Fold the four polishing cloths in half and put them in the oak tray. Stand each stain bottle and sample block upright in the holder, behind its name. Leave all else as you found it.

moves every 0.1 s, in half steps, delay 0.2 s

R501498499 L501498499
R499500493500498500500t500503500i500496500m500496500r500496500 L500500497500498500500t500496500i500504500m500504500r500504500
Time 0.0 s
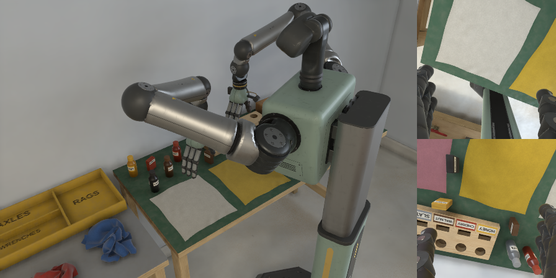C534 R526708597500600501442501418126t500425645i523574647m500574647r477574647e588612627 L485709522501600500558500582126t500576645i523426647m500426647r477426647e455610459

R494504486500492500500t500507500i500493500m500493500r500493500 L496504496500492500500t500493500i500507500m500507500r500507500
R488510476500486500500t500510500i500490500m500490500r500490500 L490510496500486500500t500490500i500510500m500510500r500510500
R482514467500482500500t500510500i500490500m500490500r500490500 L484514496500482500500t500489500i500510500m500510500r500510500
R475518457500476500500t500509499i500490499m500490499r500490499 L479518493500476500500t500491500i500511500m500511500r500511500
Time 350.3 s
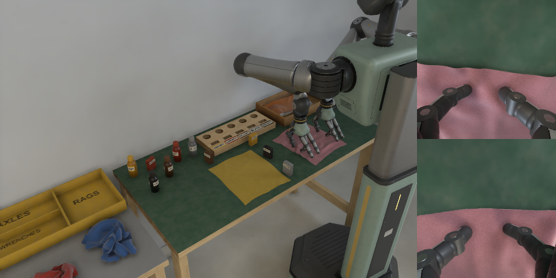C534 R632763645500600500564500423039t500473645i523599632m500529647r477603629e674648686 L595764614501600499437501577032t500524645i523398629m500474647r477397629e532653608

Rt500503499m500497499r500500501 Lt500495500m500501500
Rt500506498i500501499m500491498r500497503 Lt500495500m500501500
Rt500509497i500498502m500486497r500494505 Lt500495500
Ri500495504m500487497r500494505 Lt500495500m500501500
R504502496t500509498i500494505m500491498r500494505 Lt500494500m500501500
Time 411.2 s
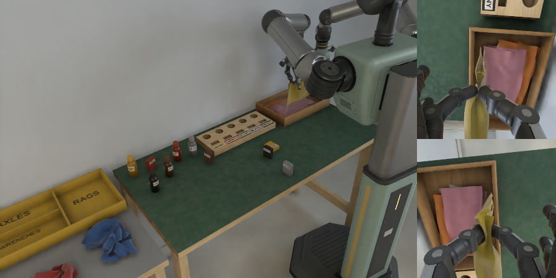C534 R637713709500600499557500418000t500490646i523577645m500507648r477578645e702614685 L598712686500600500443500582000t500499643i523422645m500481646r477422645e562616624

hold
hold
hold
hold
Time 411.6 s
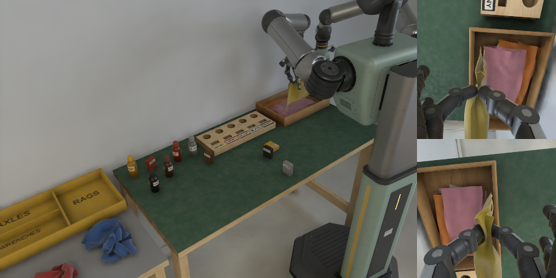C534 R637713709500600499557500418000t500490646i523577645m500507648r477578645e702614685 L598712686500600500443500582000t500499643i523422645m500481646r477422645e562616624

hold
hold
hold
hold
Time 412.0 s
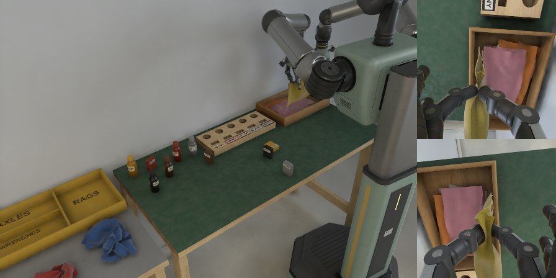C534 R637713709500600499557500418000t500490646i523577645m500507648r477578645e702614685 L598712686500600500443500582000t500499643i523422645m500481646r477422645e562616624

hold
hold
hold
R497498503501500501500 L496500501
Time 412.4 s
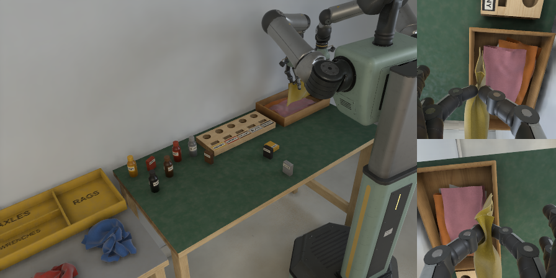C534 R637713709500600499557500418000t500490646i523577645m500507648r477578645e702614685 L598712686500600500443500582000t500499643i523422645m500481646r477422645e562616624

R494500508 L493500507501500501500
R490502515504500501500 L490502515503500503500
R486502522506500503500 L486502522506500503500
R481502530507500504500 L480504528506500503500
R477502534508500506500 L478504532507498504500
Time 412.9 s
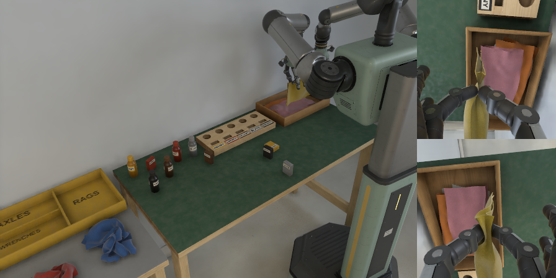C534 R636714712499600501557501418000t500490646i523577645m500507648r477578645e701615685 L596712688499600501443499582000t500499643i523422645m500481646r477422645e563617625

R477504534508498506500 L477504534507498504500
R478504535508498506500 L476504535507500504500
R477504537508500506500 L478504535507500504500
R477504537508500506500 L477504534507500504500
